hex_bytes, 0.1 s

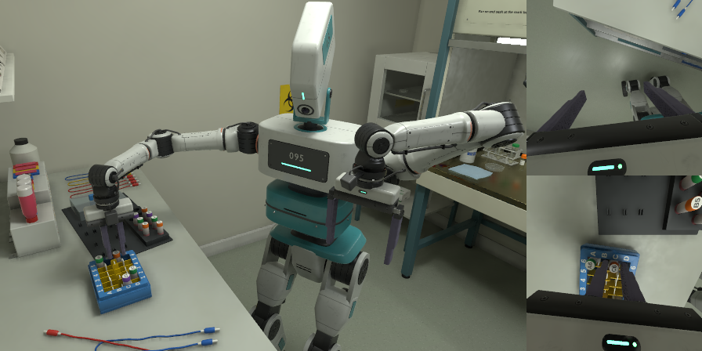R -443 700 972, 0 100 0, 86 0 51, 28. L 227 501 729, 0 100 0, -83 0 56, 128. Base. Camera 781, 1 41 91, 100 -2 0

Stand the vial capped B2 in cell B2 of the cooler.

80C8077B4800800800C77800800800800800800000800800800
